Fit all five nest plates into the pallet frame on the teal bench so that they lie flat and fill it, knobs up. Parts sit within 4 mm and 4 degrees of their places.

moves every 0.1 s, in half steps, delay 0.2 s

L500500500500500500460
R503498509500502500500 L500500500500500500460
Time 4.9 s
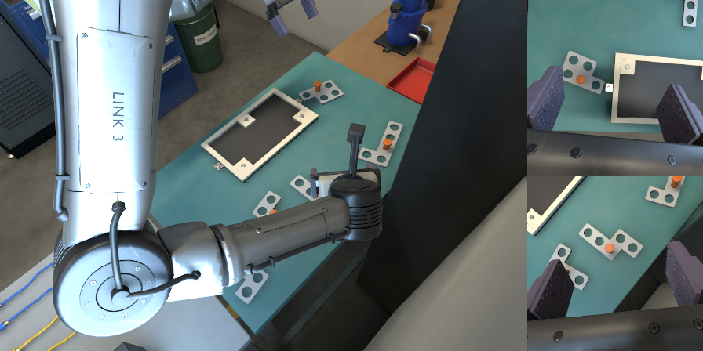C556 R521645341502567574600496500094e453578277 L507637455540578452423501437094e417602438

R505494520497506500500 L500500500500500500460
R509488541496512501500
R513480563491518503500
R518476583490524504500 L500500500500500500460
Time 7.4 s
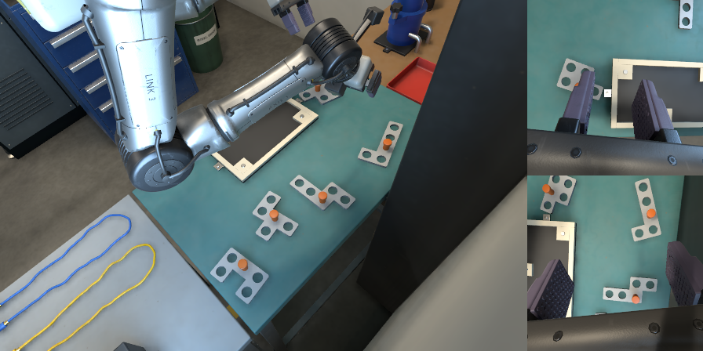C556 R532629388532582548583500444094e444601330 L510637450537578450419501441040e420602438

B487499432
B486498426
B485496422
B485495418
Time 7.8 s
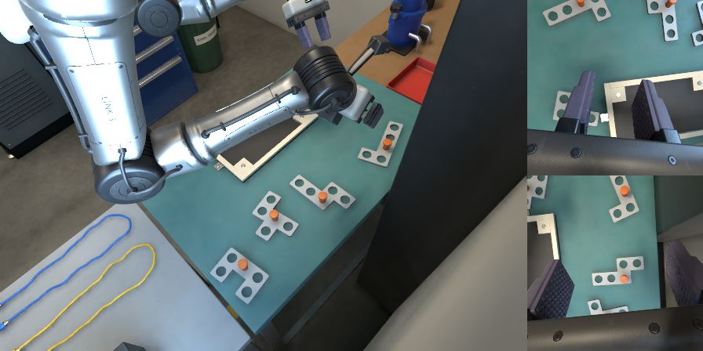C556 R529629367540582542572500431094e433601324 L519637432528578445410501455040e427602435

B484495416
B484494415
B485493417
B487492420
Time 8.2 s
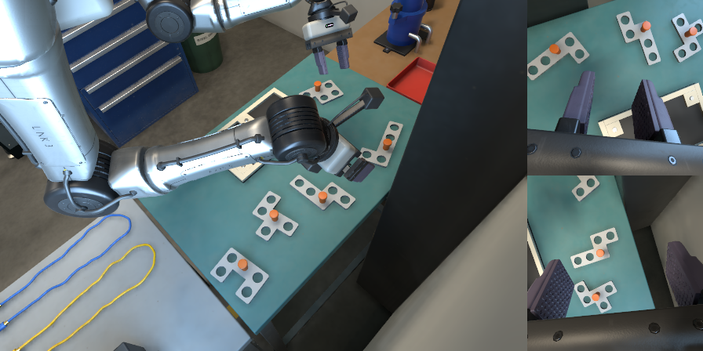C556 R521629338548582532554500416094e417601319 L525637404515578440403501477040e437602428

B488492424
B489492429
B490492436
B492493444
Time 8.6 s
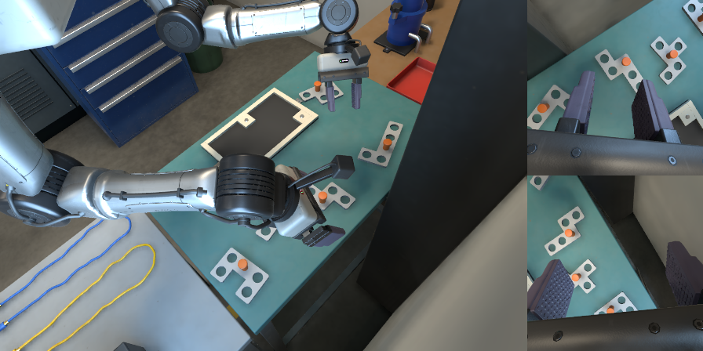C556 R507629311554582520534500406094e402601316 L526637374500578438400501500040e446602418

B494494454
B496495463
B497496474
B498498484
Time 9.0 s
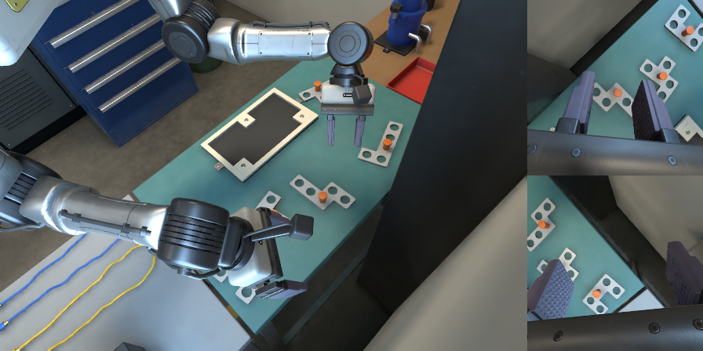C556 R493629293557582510517500402094e391601316 L523637352490578439401501517040e451602408

hold
hold
hold
hold
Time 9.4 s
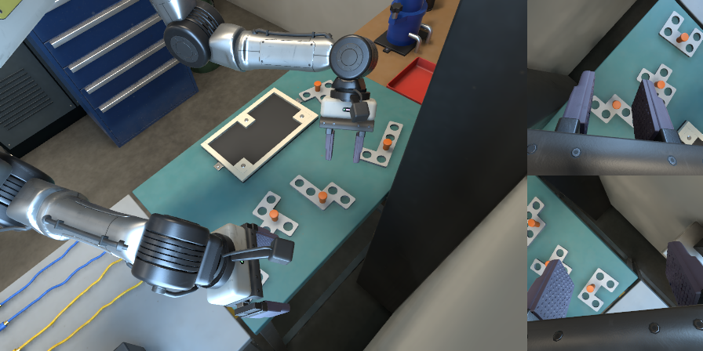C556 R489629288557582507512500401094e388601316 L522637345487578439402501522040e453602405

hold
R500506500e500506500 L500506500e500506500
R500518500e500520500 L500520500e500520500
R500536500e500536500 L500536500e500536500
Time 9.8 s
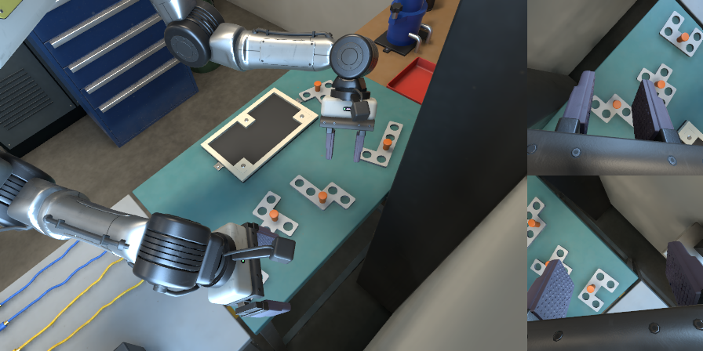C556 R489629288557582507512500401094e388601316 L522637345487578439402501522040e453602405

R500548500e500544500 L500548500e500544500
R500558500e499544501 L500556500e500546500
R500552500e499544501 L500552500e500544500
R500548500e499544501 L500548500e500544500
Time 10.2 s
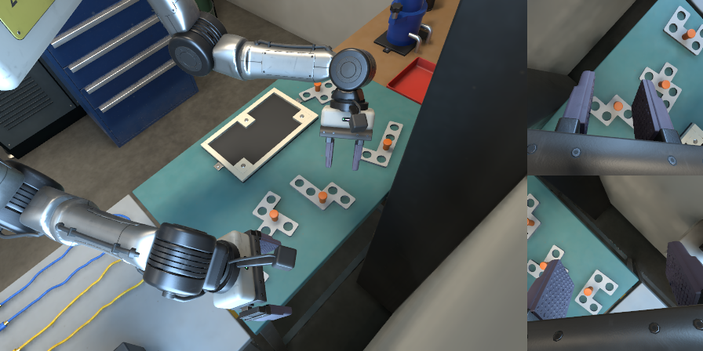C556 R489637288557582507512500401094e388607316 L522645345487578439402501522040e453608405

R500542500e500544500 L500542500e500544500
R500542500e500544500 L500542500e500544500
R500542500e500544500 L500542500e500544500
R500542500e500544500 L500542500e500544500
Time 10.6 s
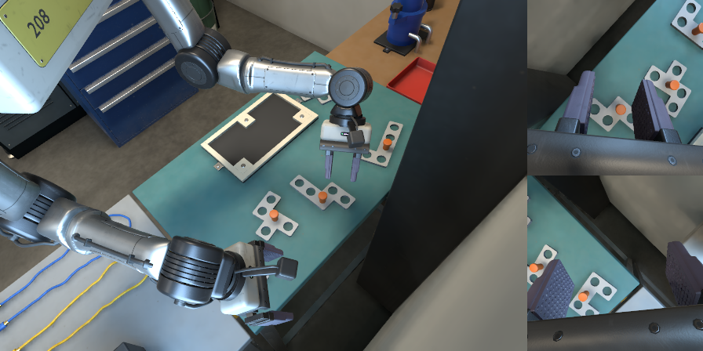C556 R489647288557582507512500401094e388616316 L522655345487578439402501522040e453617405

R500538500e500544500 L500538500e500544500
R500526500e501540499 L500526500e500540500
R500512500 L500512500
hold
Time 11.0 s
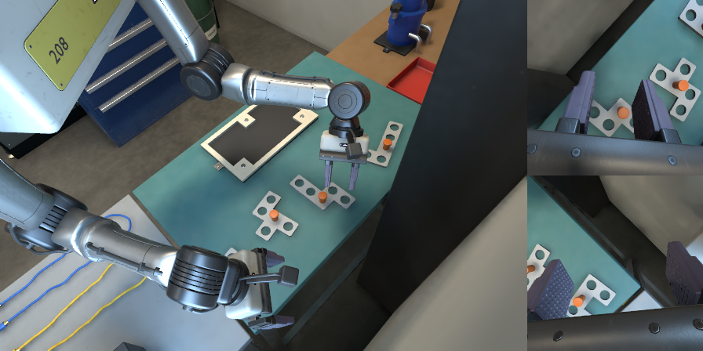C556 R489656288557582507512500401094e388625316 L522663345487578439402501522040e453627405

hold
hold
hold
hold
L500502503501502499500
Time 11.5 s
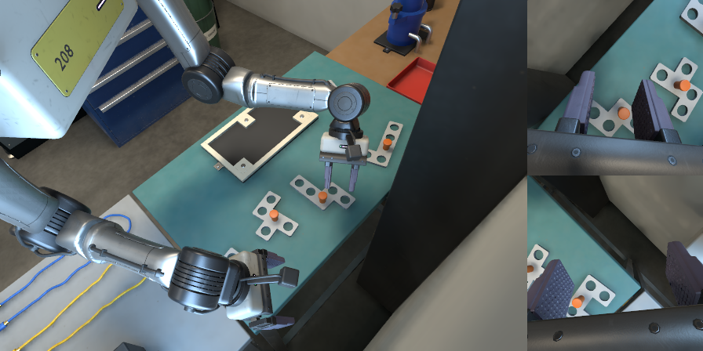C556 R489656288557582507512500401094e388628316 L522664345487578439402501522040e453629405

L500506508503508494500
L501508516503516489500
R500500500 L504512524506524483500
L506518533509530480500
L507524543511538476500
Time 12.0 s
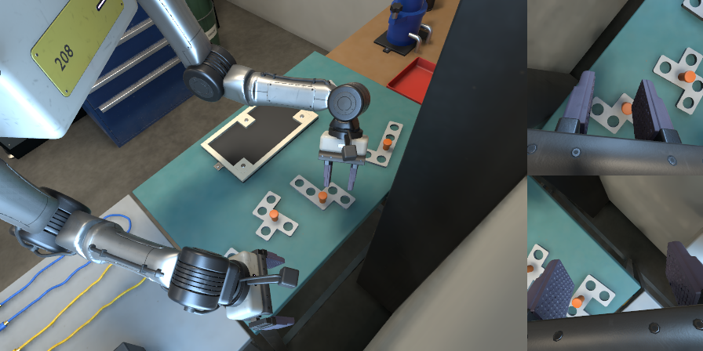C556 R489656288557582507512500401094e388628316 L522665347486580442405505529040e453629407

L506526552513546473500
L507530562515554472500
L507532574518560472500
L509534585519566474500
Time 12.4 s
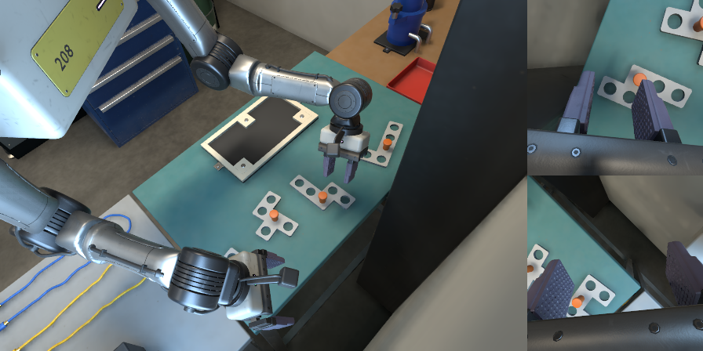C556 R489656288557582507512500401094e388628316 L523670357486587454419517556040e457628415

L509534596520572475500
L508536608520576478500
L507534618523578481500
L505530627524580488500e528466584
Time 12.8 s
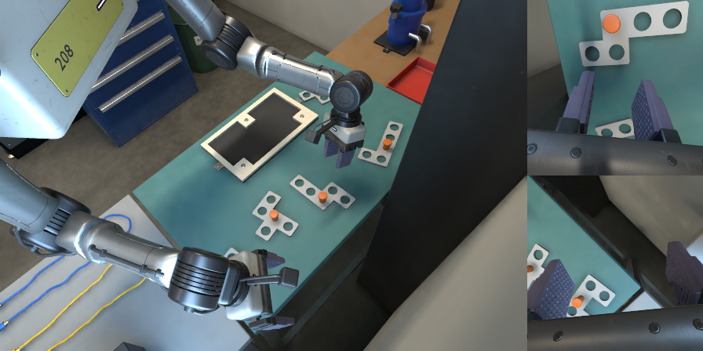C556 R489656288557582507512500401094e388628316 L524677375485595474459518589040e462625429

L505526633524580494500e528460584
L505520642526578498500e525456581
L502516644525576503500
L499510644524574511500
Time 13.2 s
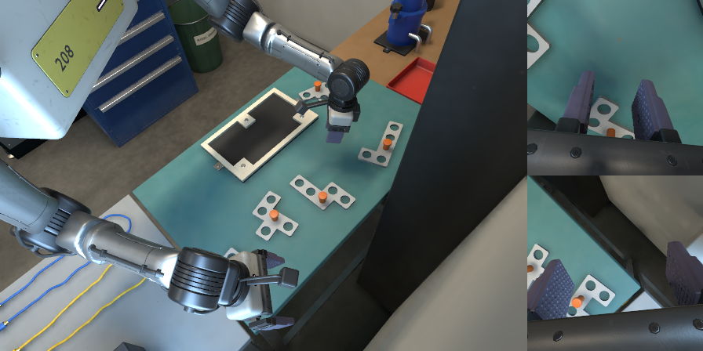C556 R489656288557582507512500401094e388628316 L525683401485599499515503599040e467619446

L496504644522568515500
L495496640522562518500e510452565
L492492631521556519500e507452560
L491490621518550519500e506456552
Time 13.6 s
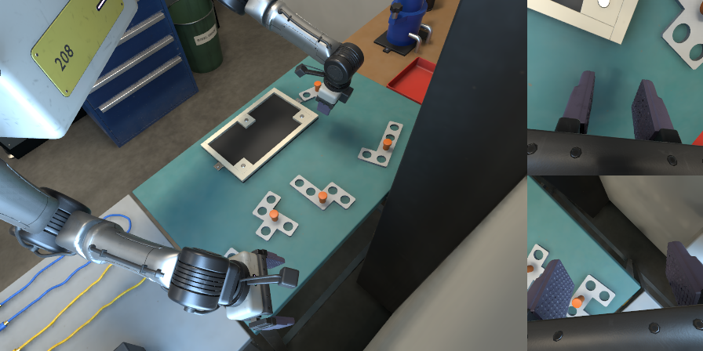C556 R489656288557582507512500401094e388628316 L524685431483596524562491578040e469610461

L489488607515542519500
L488488594514536520500
L491486578511528517500
L494488561508522514500
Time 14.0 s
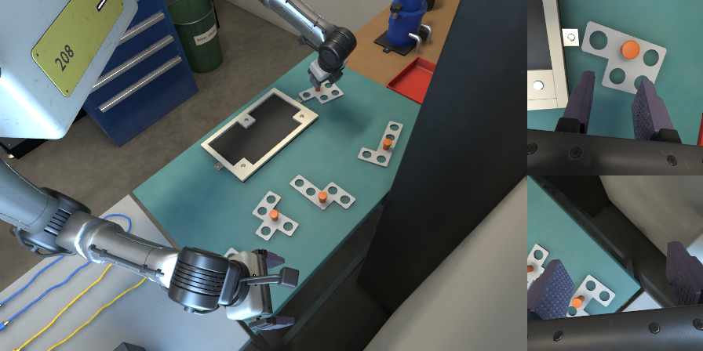C556 R489656288557582507512500401094e388628316 L521682455482589541585494552040e470601472

L493492542507514510500
L495496524504508504500
L498498510
hold
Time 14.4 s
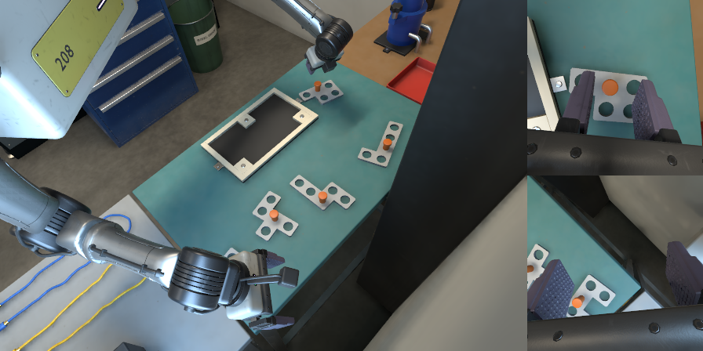C556 R489656288557582507512500401094e388628316 L520680467480585549592500539040e469596477

hold
hold
L499516499500500503500
L499532499
L500552497
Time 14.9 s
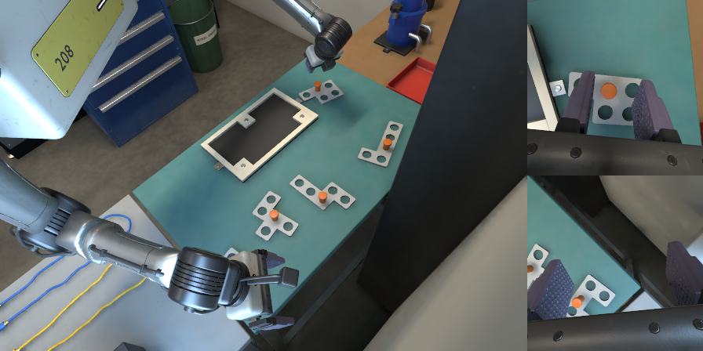C556 R489656288557582507512500401094e388628316 L520680468480585549592499538040e469596478

L500560500
L499564499
L499560499
L500548497
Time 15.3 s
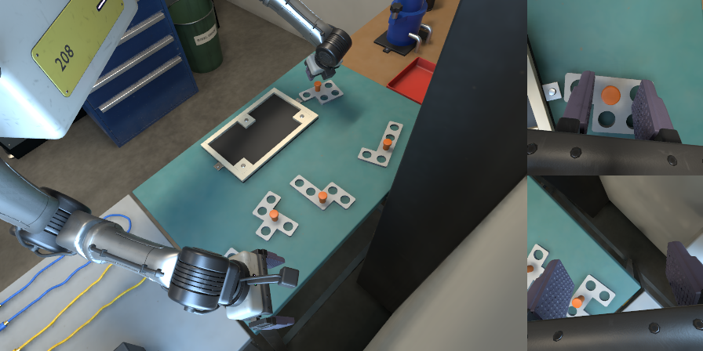C556 R489656288557582507512500401094e388628316 L520690468479585549592501538040e470601472

L501532499
L501514501
hold
hold
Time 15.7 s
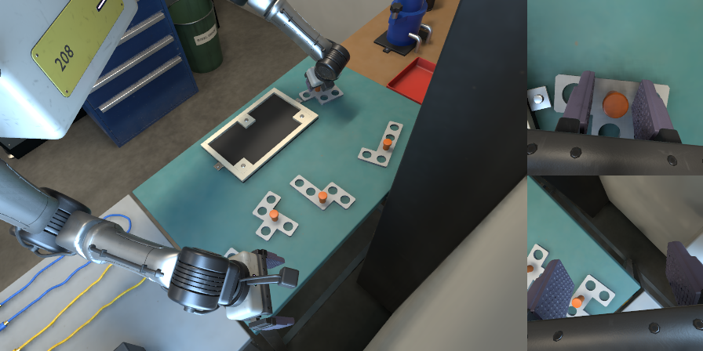C556 R489656288557582507512500401094e388628316 L519700467479585549592501538040e472606464

L499500499500500500460
hold
L500500500
hold
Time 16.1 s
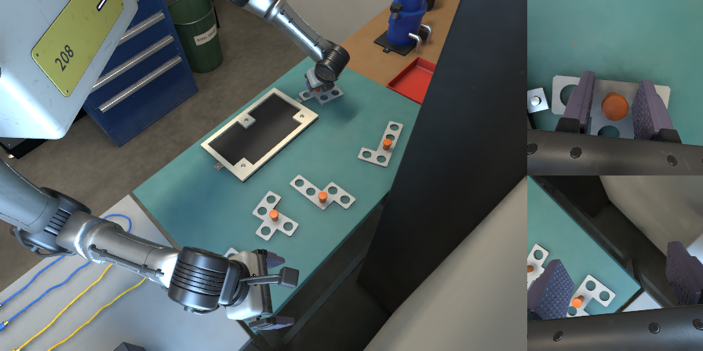C556 R489656288557582507512500401094e388628316 L519700467479585549592501538040e472606464

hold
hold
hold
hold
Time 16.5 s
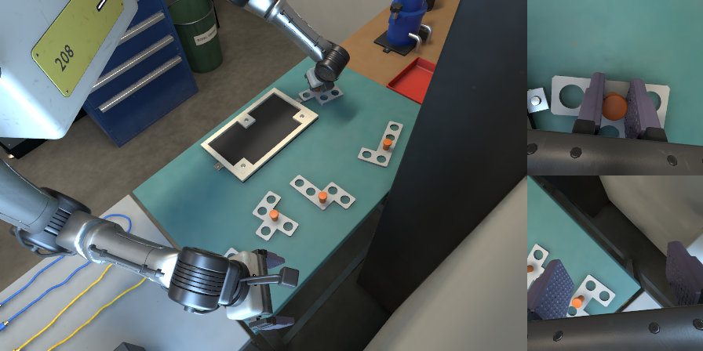C556 R489656288557582507512500401094e388628316 L519700467479585549592501538023e472606464

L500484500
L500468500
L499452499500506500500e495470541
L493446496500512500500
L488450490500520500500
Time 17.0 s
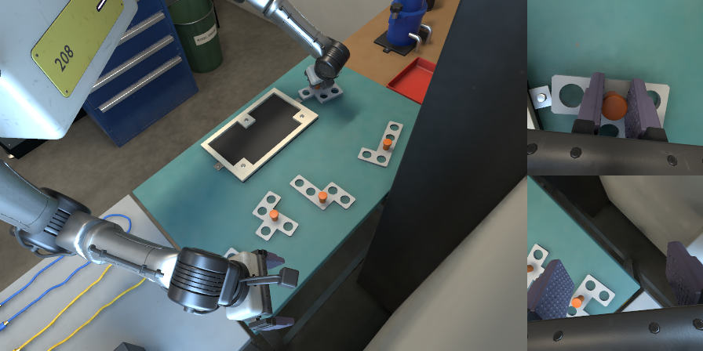C556 R489656288557582507512500401094e388628316 L519697467479585549592501538024e471605467

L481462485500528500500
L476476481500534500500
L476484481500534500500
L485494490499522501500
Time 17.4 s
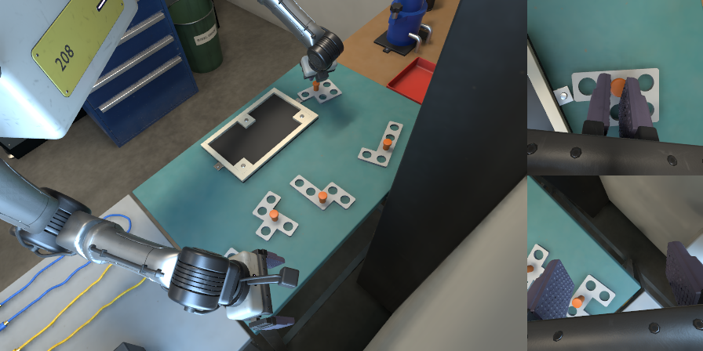C556 R489656288557582507512500401094e388628316 L516686465488585552598500522008e468598476

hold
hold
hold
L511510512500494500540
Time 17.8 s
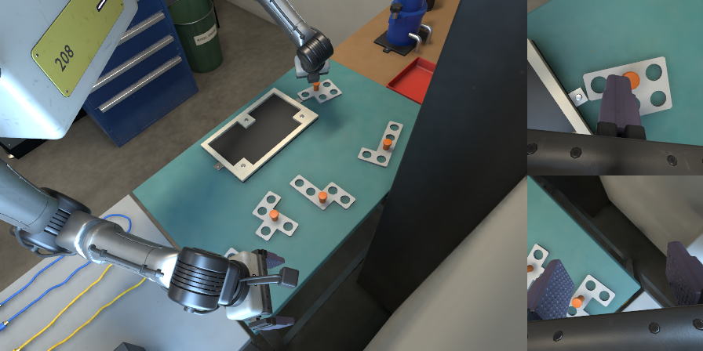C556 R489656288557582507512500401094e388628316 L514685463495585552600501509000e466596479

L522518523500488500500
L528518526501484499500
L523512522501486499500
L515506513
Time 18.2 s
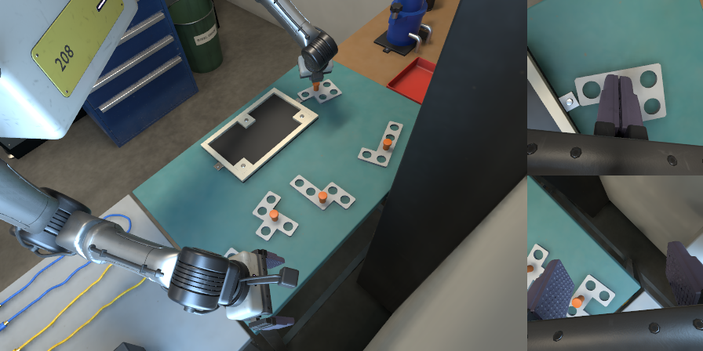C556 R489656288557582507512500401094e388628316 L517688466492585552599501515005e467597478

L506502506
hold
hold
hold
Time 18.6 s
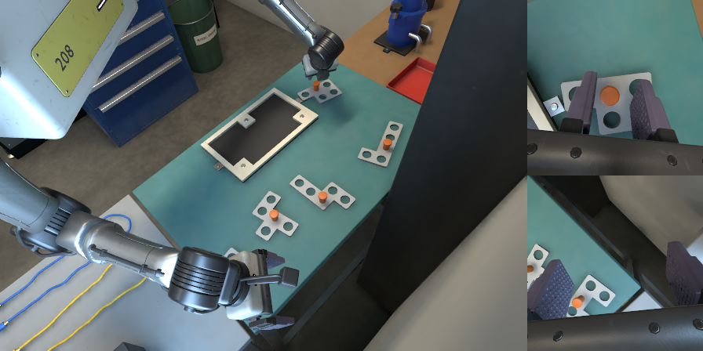C556 R489656288557582507512500401094e388628316 L519689469490585552598500519040e469598476

L500500500500498500500
hold
hold
L500514500
L500530500
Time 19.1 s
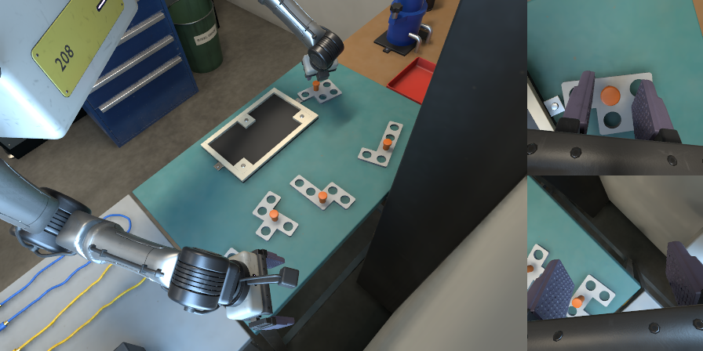C556 R489656288557582507512500401094e388628316 L519689469489585552598500520040e469598475

L499544499500502500500
L500544500
L500536500
L500526500
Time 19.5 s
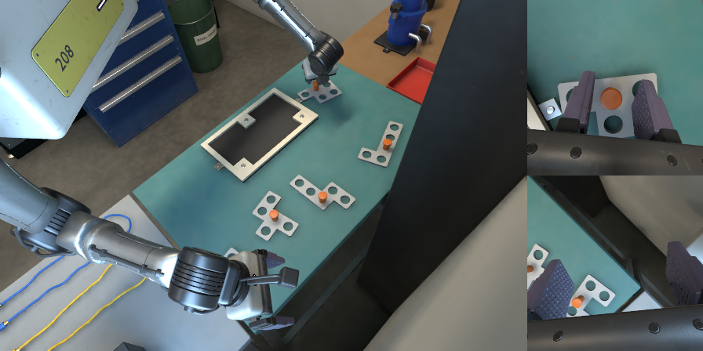C556 R489656288557582507512500401094e388628316 L519694468489585552598500520040e469601472

hold
hold
L500500500
L500500500500500500460
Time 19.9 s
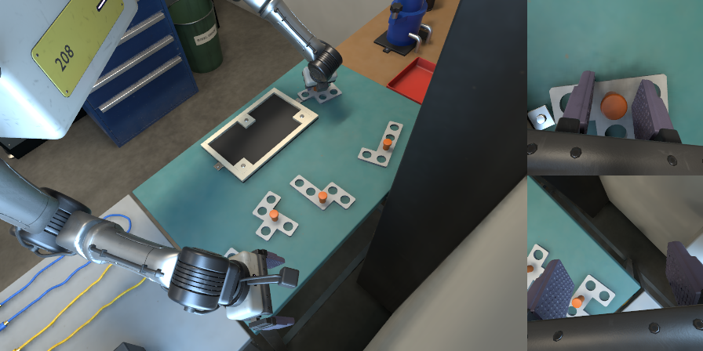C556 R489656288557582507512500401094e388628316 L519700468490585552598500519040e470604468

hold
L500500500
hold
hold
hold
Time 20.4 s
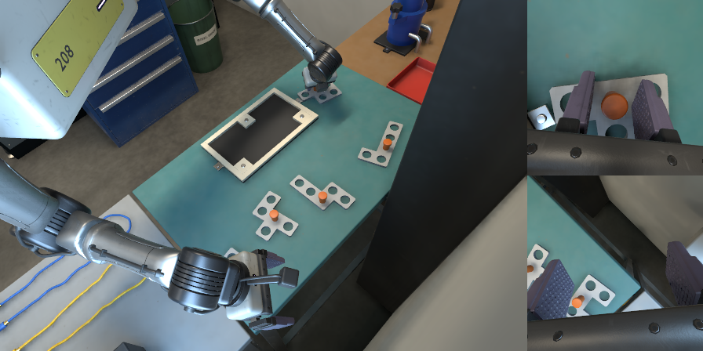C556 R489656288557582507512500401094e388628316 L519700468490585552598500519037e470604468

hold
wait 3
L500490500
L500478500
L499468499500504500500
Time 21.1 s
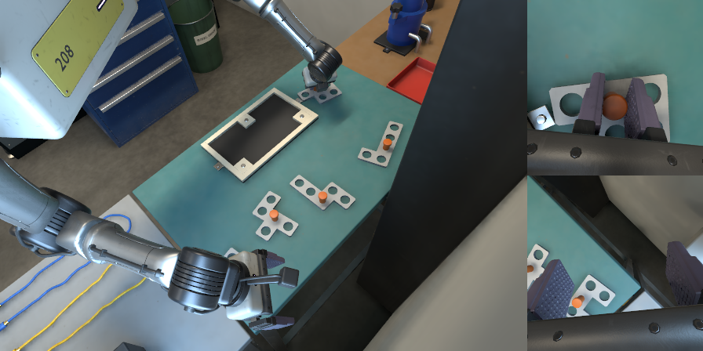C556 R489656288557582507512500401094e388628316 L519700469490585552598500519023e470604468

L493464496500510500500
L488466490500520500500
L482472487500528500500
L479482484499534501500
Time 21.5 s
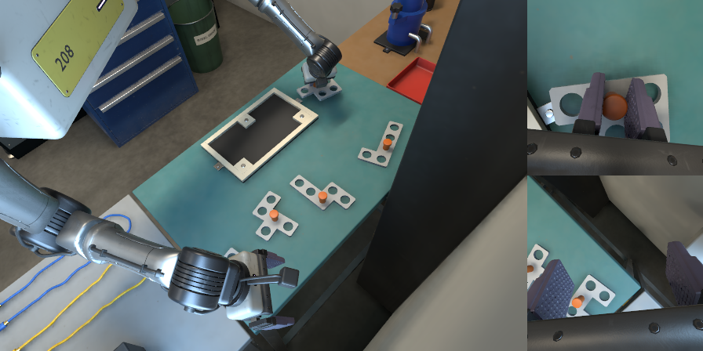C556 R489656288557582507512500401094e388628316 L518694468492585552599500516023e468601473

L476490481499536501500
L477494478500538500500
L475498477500540500500
L475500477500540500500
